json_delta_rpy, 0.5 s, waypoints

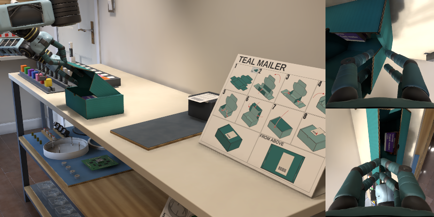R 417 19 1023, 71 -1 -70, -70 1 -71, 0, tips 19 -3 130, 19 7 131, -19 5 131, -19 -6 131. L 500 98 932, 73 -33 -60, 28 94 -18, 20, tips 18 18 131, 19 -18 131, -19 -18 131, -19 18 131. Base. Camera -53 -1491 1275, 50 82 -28, 85 -52 -1

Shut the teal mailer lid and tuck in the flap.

{"right": {"position": {"x": 0.4, "y": 0.3, "z": -0.8}, "rotation": {"roll": 0.1, "pitch": 0.0, "yaw": 0.1}, "thumb": {"thumb_x": 0.0, "thumb_y": 17.1, "thumb_z": -10.1}, "index": {"index_x": 0.0, "index_y": -27.1, "index_z": -17.0}, "middle": {"middle_x": 0.0, "middle_y": -26.0, "middle_z": -16.0}, "ring": {"ring_x": 0.0, "ring_y": 26.2, "ring_z": -16.2}}, "left": {"position": {"x": -37.5, "y": 34.4, "z": 29.2}, "rotation": {"roll": -15.6, "pitch": 6.3, "yaw": -8.5}, "grip": 0.24, "thumb": {"thumb_x": 0.0, "thumb_y": 5.9, "thumb_z": 0.0}, "index": {"index_x": 0.0, "index_y": -5.9, "index_z": 0.0}, "middle": {"middle_x": 0.0, "middle_y": -6.0, "middle_z": 0.0}, "ring": {"ring_x": 0.0, "ring_y": 6.0, "ring_z": 0.0}}, "base": {"forward": 0.2, "left": -0.2, "turn_left": 0.0}}
